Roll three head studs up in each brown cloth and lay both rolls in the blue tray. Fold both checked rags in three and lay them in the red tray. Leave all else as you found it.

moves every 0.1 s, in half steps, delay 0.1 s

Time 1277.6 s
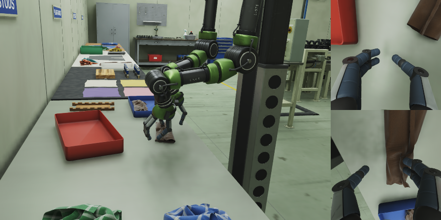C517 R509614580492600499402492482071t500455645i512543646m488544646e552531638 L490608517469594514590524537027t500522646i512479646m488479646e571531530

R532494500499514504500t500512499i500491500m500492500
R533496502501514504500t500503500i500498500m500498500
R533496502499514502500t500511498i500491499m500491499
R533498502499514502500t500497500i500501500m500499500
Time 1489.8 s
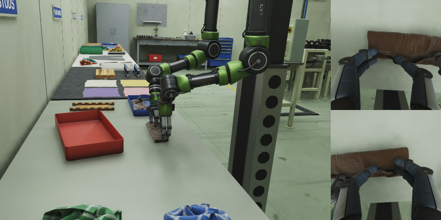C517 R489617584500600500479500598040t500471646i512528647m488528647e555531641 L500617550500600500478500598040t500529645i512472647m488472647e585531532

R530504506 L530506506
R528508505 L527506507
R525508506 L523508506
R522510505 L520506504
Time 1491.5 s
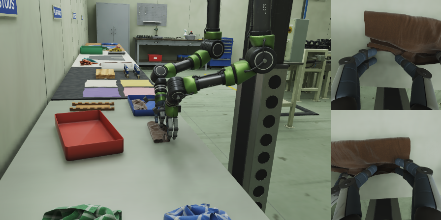C517 R495617585500600500478500598040t500471645i512529647m488528647e561531644 L508619552500600500479500598040t500529646i512472647m488472647e591530531

R518498504 L518502504
R522500505i500499500 L518502504
R523504506i500498499 L518502504
R522506505 L518500504
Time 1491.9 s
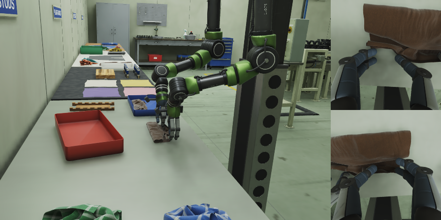C517 R497617586501600500478500598041t500471645i512530648m488528647e562531645 L510620552500600500479500598040t500529646i512472647m488472647e593530531

R520510504 L518500504
R518512504 L516500503
R518512504 L516500503
R518510504 L516500503
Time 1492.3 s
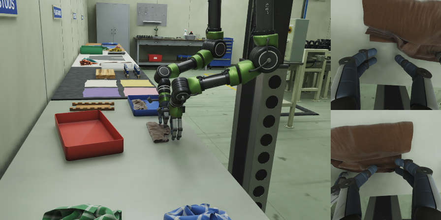C517 R500618587501600500478500598040t500471645i512528647m488528647e564530646 L512620553500600500479500598040t500529646i512472647m488472647e595530531

R520506504 L518500504
R522504505 L518500504
R522502505 L516500503
R523502506 L516500503
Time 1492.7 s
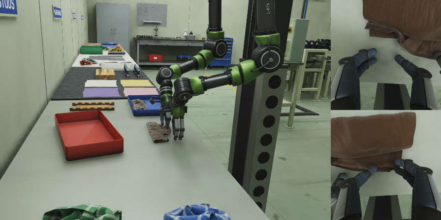C517 R503619587501600500478500598040t500471645i512528647m488528647e565530647 L514620553500600500479500598040t500529646i512472647m488472647e597529530

R523500506 L516500503
R523500506 L518498504
R523500506 L517498506
R525500506 L515498505
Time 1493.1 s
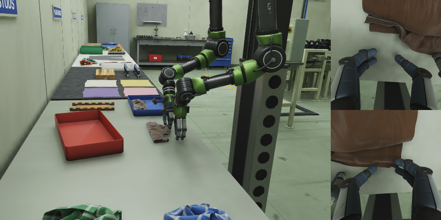C517 R506620588501600500478500598040t500471645i512528647m488528647e568530649 L517620554500600500479500598040t500529646i512472647m488472647e599529530

R526500504 L516500503
R526500504 L516500503
R524500504 L516500503
R520500504 L512500502
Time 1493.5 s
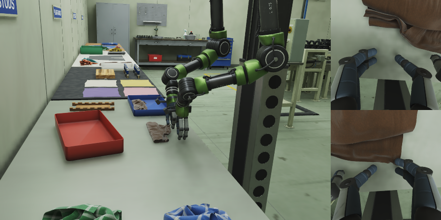C517 R510620589501600500478500598040t500471645i512528647m488528647e571529652 L519620554500600500479500598040t500529646i512472647m488472647e601528530

hold
L504500501
hold
hold
